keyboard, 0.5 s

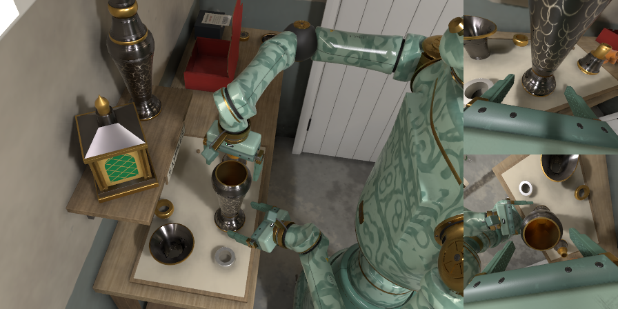R 20 752 558, 0 100 -1, -92 0 39, 110. L 56 961 531, -73 44 53, 59 0 81, 102. Base. Camera 1816, 2 78 62, 100 -2 0

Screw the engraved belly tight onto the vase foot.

R> a2 f29 q10 L> a29 f18 w20
